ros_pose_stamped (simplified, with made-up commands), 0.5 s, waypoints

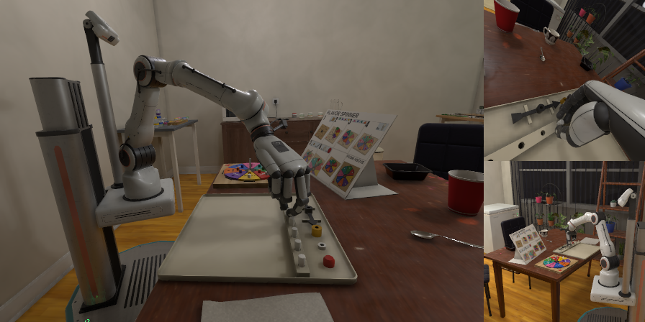R 490 -534 49, 0 0 -100, 28 -96 0, 13, tips 21 49 177, 34 83 179, 9 84 178, -14 57 94, -30 55 84. Base. Camera 214 -1045 336, 27 93 -26, 96 -29 -4
pose: {position: {x: 0.4901, y: -0.5340, z: 0.0486}, orientation: {x: -0.990, y: -0.142, z: 0.000, w: 0.001}}
gripper: {position: 0.0130}
thumb: {thumb_x: 0.0213, thumb_y: 0.0491, thumb_z: 0.1767}
index: {index_x: 0.0339, index_y: 0.0832, index_z: 0.1785}
middle: {middle_x: 0.0090, middle_y: 0.0836, middle_z: 0.1781}
ring: {ring_x: -0.0139, ring_y: 0.0568, ring_z: 0.0937}
little: {little_x: -0.0299, little_y: 0.0554, little_z: 0.0845}
base: {forward: 0.0000, left: 0.0000, turn_left: 0.000}

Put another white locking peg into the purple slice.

pose: {position: {x: 0.4901, y: -0.5340, z: 0.0487}, orientation: {x: -0.990, y: -0.142, z: 0.000, w: 0.001}}
gripper: {position: 0.0000}
thumb: {thumb_x: 0.0214, thumb_y: 0.0537, thumb_z: 0.1763}
index: {index_x: 0.0337, index_y: 0.0756, index_z: 0.1774}
middle: {middle_x: 0.0090, middle_y: 0.0771, middle_z: 0.1781}
ring: {ring_x: -0.0140, ring_y: 0.0567, ring_z: 0.0937}
little: {little_x: -0.0295, little_y: 0.0553, little_z: 0.0844}
